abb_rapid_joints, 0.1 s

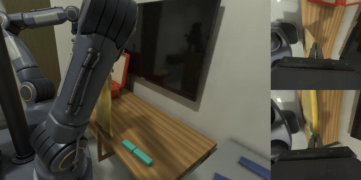R joints -14 18 54 96 -38 84 -18, 332 19 396, 31 5 -95, 95 -1 31, 6. L joints -54 -18 -24 105 -31 85 118, 335 231 412, 31 -6 -95, 95 -1 31, 4. Torso joints 494. Base. Camera 14 -563 581, 58 71 -39, 79 -61 6
T_ROB_R: MoveAbsJ [-13.6,18.1,53.8,96.3,-38.2,83.8,-18.0], vmax, fine, tool0;
T_ROB_R: g_MoveTo 6.1;
T_ROB_L: MoveAbsJ [-54.2,-18.2,-23.5,104.6,-30.5,84.7,117.6], vmax, fine, tool0;
T_ROB_L: g_MoveTo 3.9;
Set_torso [494.3];
Set_base [0.0,0.0,0.0];

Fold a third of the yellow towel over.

T_ROB_R: MoveAbsJ [-12.2,20.3,53.2,96.0,-40.2,82.3,-19.0], vmax, fine, tool0;
T_ROB_R: g_MoveTo 6.9;
T_ROB_L: MoveAbsJ [-53.4,-15.1,-26.9,104.3,-29.8,80.6,115.1], vmax, fine, tool0;
T_ROB_L: g_MoveTo 6.3;
Set_base [0.0,0.1,0.0];
